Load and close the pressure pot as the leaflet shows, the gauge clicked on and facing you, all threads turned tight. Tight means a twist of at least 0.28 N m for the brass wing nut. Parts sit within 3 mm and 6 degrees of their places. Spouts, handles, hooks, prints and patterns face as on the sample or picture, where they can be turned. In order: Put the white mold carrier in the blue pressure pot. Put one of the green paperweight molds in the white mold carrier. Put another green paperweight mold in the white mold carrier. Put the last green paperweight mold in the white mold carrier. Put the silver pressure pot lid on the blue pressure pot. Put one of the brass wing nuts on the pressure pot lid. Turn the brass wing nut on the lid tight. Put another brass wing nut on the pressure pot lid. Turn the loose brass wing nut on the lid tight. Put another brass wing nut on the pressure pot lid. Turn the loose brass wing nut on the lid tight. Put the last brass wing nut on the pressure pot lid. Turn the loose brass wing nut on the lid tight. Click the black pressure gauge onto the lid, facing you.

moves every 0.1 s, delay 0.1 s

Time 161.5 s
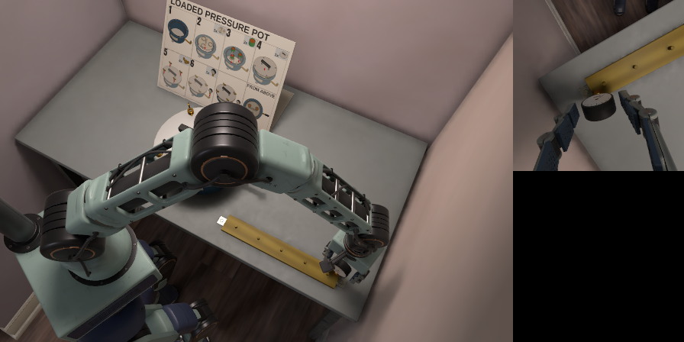C562 R551749317500600500425500566068e487619324

hold
R500499500500500500470
hold
R500500500
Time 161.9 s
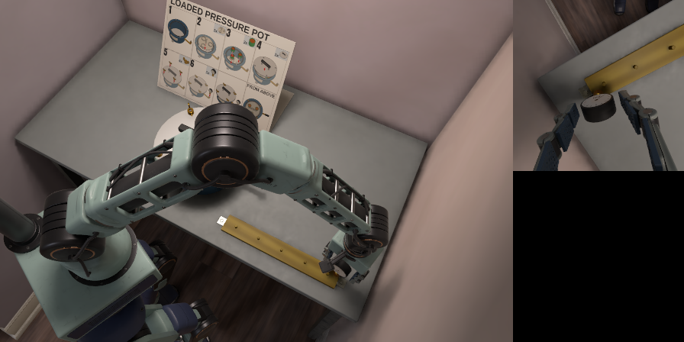C562 R551749317500600500425500566063e487619324

hold
hold
hold
hold
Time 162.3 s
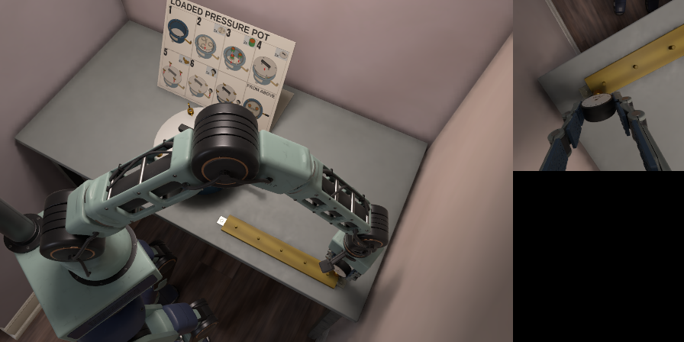C562 R551749317500600500425500566048e487619324

hold
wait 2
R500494500
R499485501
R497471503
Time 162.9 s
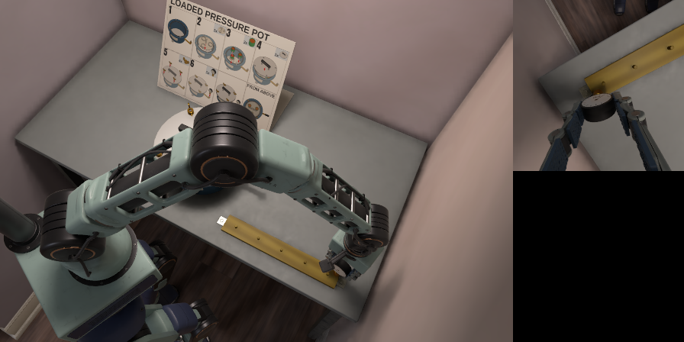C562 R551747317500600500425500566047e485618324

R493461508500498500500
R485460519500497500500
R476466530500496500500
R470475537500496500500
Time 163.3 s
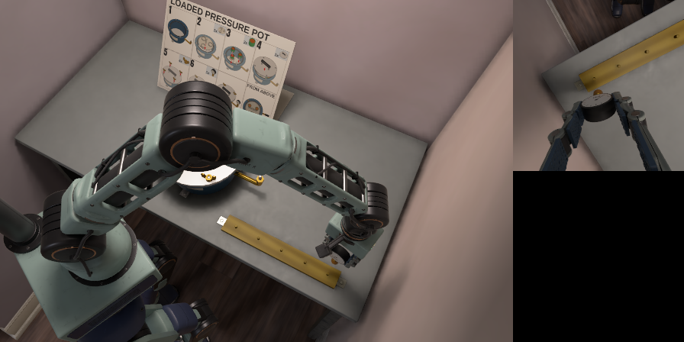C562 R544731325501600500423501564047e474607327

R467482539500496501500
R467485540500496501500
R467485541500495501500
R466485541500495501500
